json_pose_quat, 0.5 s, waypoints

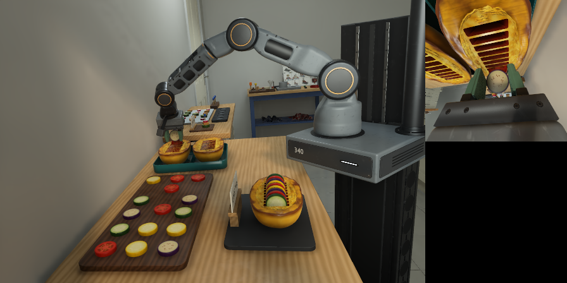R 383 -494 957, -23 -32 -92, 79 -62 2, 43. Base. Camera 902 586 1253, -52 -81 -27, -82 56 -10
{"arm": {"position": [0.383, -0.494, 0.957], "rotation": [0.095, 0.882, 0.428, -0.175], "gripper": 0.043}, "base": [0.000, 0.000, 0.000]}

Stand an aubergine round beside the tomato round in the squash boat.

{"arm": {"position": [0.379, -0.500, 0.949], "rotation": [0.097, 0.880, 0.427, -0.181], "gripper": 0.041}}
